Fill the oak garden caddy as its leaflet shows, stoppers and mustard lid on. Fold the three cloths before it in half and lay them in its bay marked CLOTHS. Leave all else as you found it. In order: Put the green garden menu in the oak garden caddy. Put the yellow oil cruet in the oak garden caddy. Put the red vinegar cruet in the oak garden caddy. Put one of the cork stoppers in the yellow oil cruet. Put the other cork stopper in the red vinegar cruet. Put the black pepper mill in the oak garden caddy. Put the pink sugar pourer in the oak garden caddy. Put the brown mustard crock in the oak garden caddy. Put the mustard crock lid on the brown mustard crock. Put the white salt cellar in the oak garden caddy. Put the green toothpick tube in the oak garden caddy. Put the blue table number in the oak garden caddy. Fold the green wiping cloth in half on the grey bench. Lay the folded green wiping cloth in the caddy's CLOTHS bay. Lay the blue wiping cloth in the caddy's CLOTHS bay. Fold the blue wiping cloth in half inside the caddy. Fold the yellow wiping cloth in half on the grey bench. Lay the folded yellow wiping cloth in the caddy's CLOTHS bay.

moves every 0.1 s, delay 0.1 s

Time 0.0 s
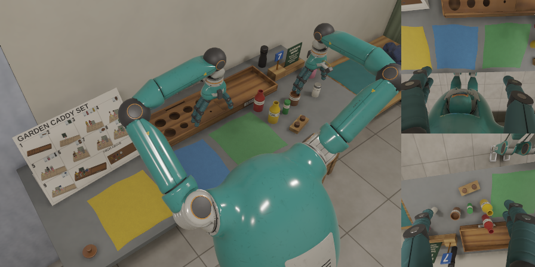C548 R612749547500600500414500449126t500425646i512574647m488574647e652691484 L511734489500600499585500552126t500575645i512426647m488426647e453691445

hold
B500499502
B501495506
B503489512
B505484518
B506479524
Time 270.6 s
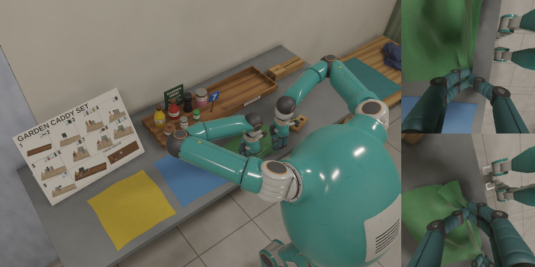C548 R581804511499600500532500405000t500494646i512505647m488505647e633742564 L550805489500600501557500418000t500506646i512496648m488497646e483736455

R506502492500505499500 L504502490
R504502495 L503502493
R503501497500502500500e499497500 L502502495e501497502
R503501498 Le502497502
hold
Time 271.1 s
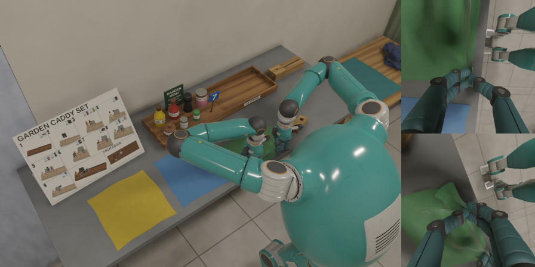C548 R583805508499600500526500403000t500494646i512505647m488505646e632742564 L552806486500600501557500418000t500506646i512496648m488497646e484736456

hold
hold
hold
R500497502500499499500 L498497499
R499493503500498499500 L497493501
R497486506500497499500 L495486504
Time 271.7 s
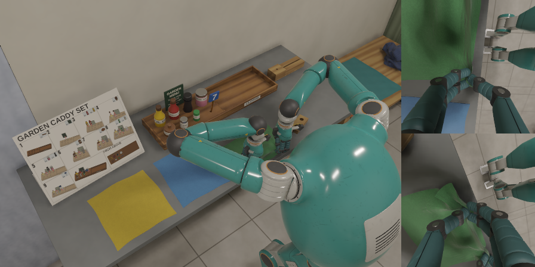C548 R583804508499600500527500404000t500495646i512505647m488505646e632741564 L551804486500600500557500418000t500506645i512496648m488497646e483735455

R494479509500496499500 L494480507499500501500
R492473513500495499500 L491474511
R490471515500495499500 L489470514
R489470517501496499500 L488469515
R488470517 L488471516
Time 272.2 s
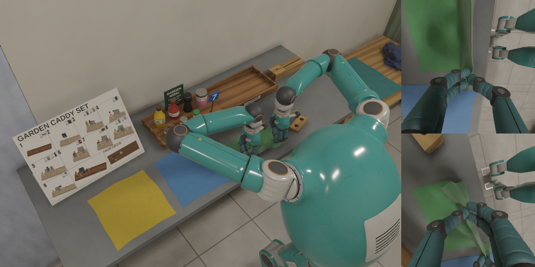C548 R578790514501600500534499406000t500495646i512505647m488505646e633732564 L547791492500600500557500418000t500506645i512497648m488497646e483727453

R487471519500499500500 L487472518
R487472520 L486472519
R487474521 L486473520
R485476522 L485475521e503486500
R484478523501500500500 L484478523500501500500
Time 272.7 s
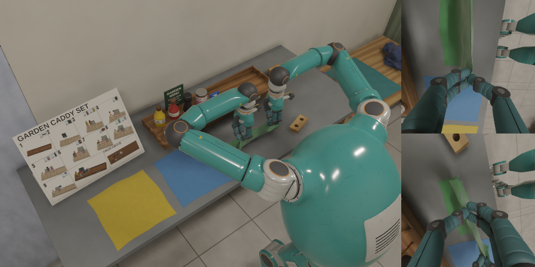C548 R571775525501600499535499406000t500495646i512505647m488505646e634725563 L539776502500600499557500418000t500506645i512497648m488497646e484720453

R483479524 L483480524
R482482526 L482482525
R482484527 L482484526
R482487528 L481486527
R481489528 L480488528
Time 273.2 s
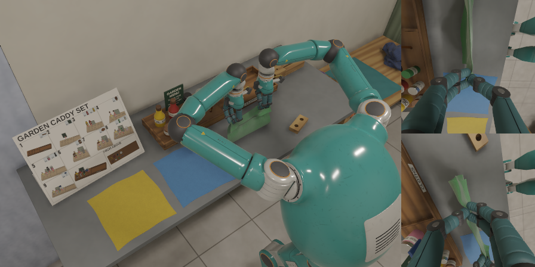C548 R562766538501600499535499406000t500495646i512505647m488505646e631721562 L530767516500600499557499418000t500506645i512497648m488497646e487717456

R480490529 L480489528
R480490529 L480489528
R481490529501500500500 L480489528
R481490528 L481490528
R483491526 L482491525
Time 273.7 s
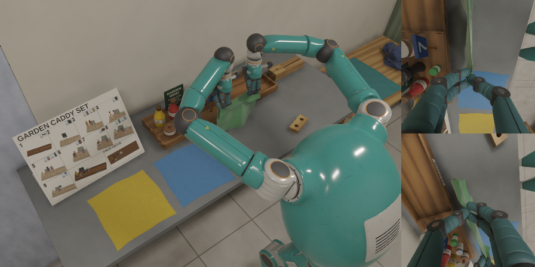C548 R551760553501600499535499407000t500494646i512505647m488505646e623719559 L520761531500600499557499418000t500506645i512497648m488497646e492716464

R485492522 L485493521
R489494515 L489495515
R494497509 L493497509
R498499505 L496499504
hold
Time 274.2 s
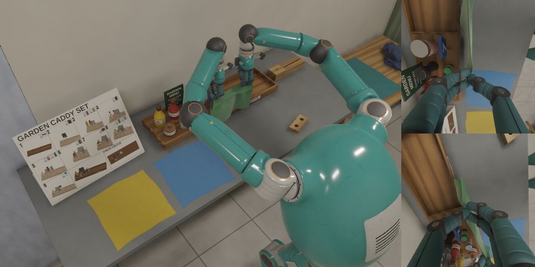C548 R546757560501600499536499407000t500495646i512505647m488505646e618718556 L515758538500600499556499417000t500506645i512497648m488497646e495716468

hold
R500500500 L500500500
hold
R501502499 L500502499
R501504498 L501504498
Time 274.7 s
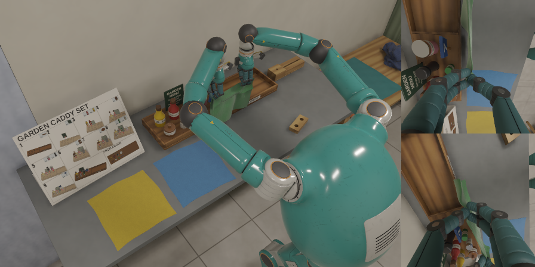C548 R546757560501600500536500407000t500494646i512505647m488505646e618718557 L515759538500600499556500417000t500506645i512497648m488497646e495716468

R503509496 L503509496e497500497
R505513493 L505513494501499500500
R508516488 L508515490
R510516485500500501500 L510516486
R511517484 L511518484
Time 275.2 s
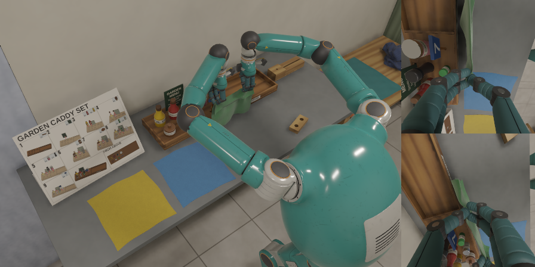C548 R550764555500600500535500406000t500494646i512505647m488505646e622722559 L518765534499600500557501418000t500506645i512497648m488497646e492718464

R511518484 L511518484
R511518483 L511517484
R511517483 L511517484
R512517483e510505504 L511517483
R512517483e509504503 L511518483
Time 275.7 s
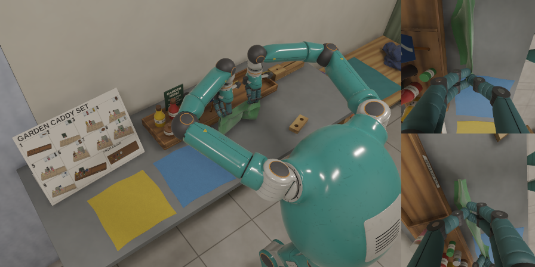C548 R556774547500600500535500406000t500494646i512505647m488505646e628726562 L524775525500600500557501418000t500506645i512497648m488497646e488722460

R512517483 L512518484
R511517484 L511517484
R512518484 L511518484
R511516483 L511517484
R511517483 L511517484
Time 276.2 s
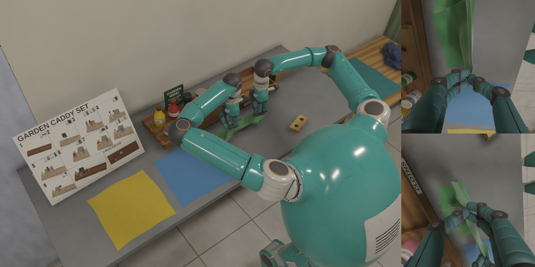C548 R562783538500600500535500406000t500494646i512505647m488505646e631730563 L530784516500600500557501418000t500506645i512497648m488497646e485725456

R511517484 L511517484
R511516485 L510516485
R510513487 L509513487
R507510490 L507510490
R504507494 L504506494
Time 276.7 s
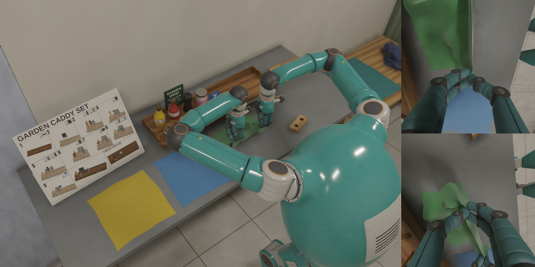C548 R567791530500600501535500406000t500494646i512505647m488505646e633734564 L536792509500600500557500418000t500506645i512497648m488497646e484729455

R502503497 L502503497
hold
hold
hold
hold
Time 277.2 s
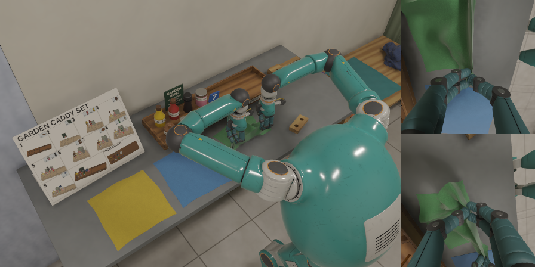C548 R568792530500600500535500406000t500494646i512505647m488505646e633734564 L536793508500600500557500418000t500506645i512497648m488497646e484729455

hold
hold
hold
R499498501500499500500 L499497501
R498494503500498500500 L498494503
R496488505500495500500 L496488505
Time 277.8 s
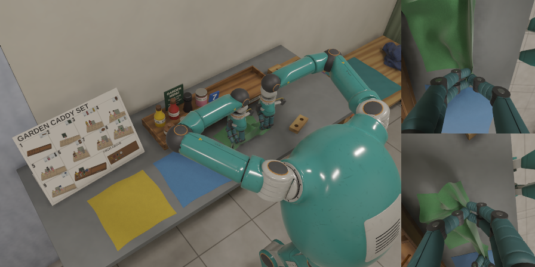C548 R567791530500600500536500407000t500494646i512505647m488505646e633734564 L536792508500600500557500418000t500506645i512497648m488497646e484729455

R494482508500493500500 L495483508
R493478511500491500500 L493478510e503486502
R492476512500490500500 L492476512
R491476513500489500500 L491475513499501500500
R490476515500490500500 L491476514
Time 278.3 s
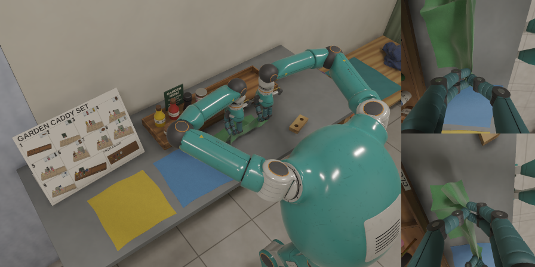C548 R564780535500600500550500413000t500495646i512505647m488505646e632729563 L532781513500600500557500418000t500506645i512497648m488497646e485723456

R489477516500492500500 L489478516500500500500
R488479517500494500500 L488478517
R488480518501496500500 L488480518
R487481519 L488481519
R486483520 L487483520
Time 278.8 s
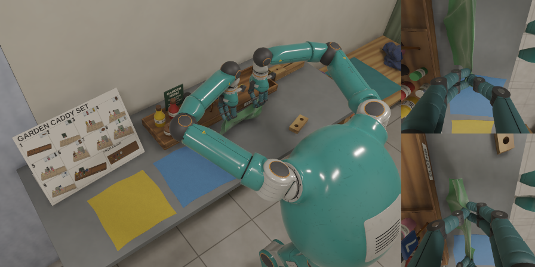C548 R558768544500600500560500420000t500495646i512505647m488505646e628723562 L526770522500600499557499418000t500506645i512497648m488497646e488719459

R486484521 L486483520
R486484521 L486485520
R486485520 L486485520
R487487519 L487486519
R489489516 L489488516
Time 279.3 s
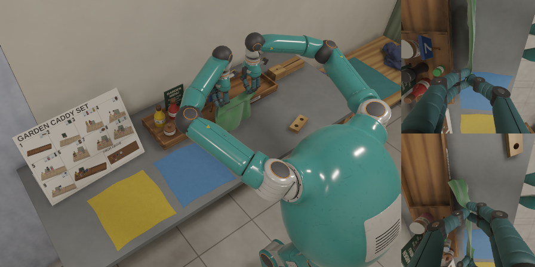C548 R550760555500600500560500420000t500495646i512505647m488505646e622720559 L519761533500600499557499418000t500506645i512497648m488497646e493716465

R492492511 L492493511
R495495507 L495495506
L498498503
hold
R500500500
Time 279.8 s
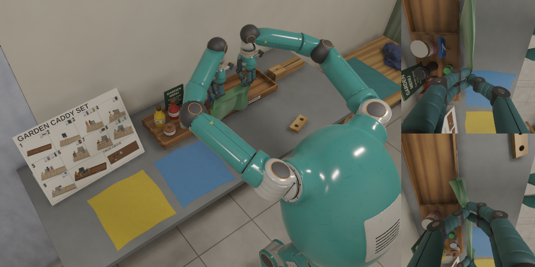C548 R547757559500600500560500420000t500495646i512505647m488505646e619718557 L516758537500600499557500418000t500506645i512497648m488497646e495715468

hold
hold
hold
hold
hold
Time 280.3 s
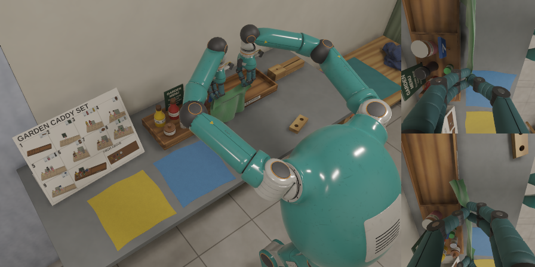C548 R547757559500600500560500420000t500495646i512505647m488505646e619718557 L516758537500600500557500418000t500506645i512497648m488497646e495715468

hold
hold
hold
hold
hold
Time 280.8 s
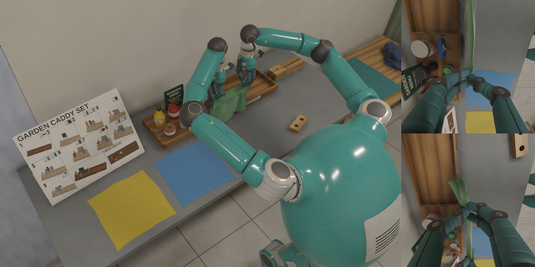C548 R547757559500600500560500420000t500495646i512505647m488505646e619718557 L516758537500600500557500418000t500506645i512497648m488497646e495715468

hold
hold
hold
hold
hold
